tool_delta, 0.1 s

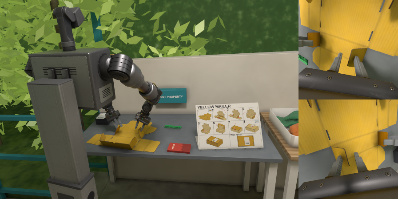R -138 773 1584, -40 91 15, -84 -43 33, 36. L -300 773 1645, 40 90 -16, -85 43 32, 36. Base. Camera 1624, -2 33 95, 100 8 0

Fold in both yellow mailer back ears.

R501518528495500500499 L500482527505500500499 B500500500
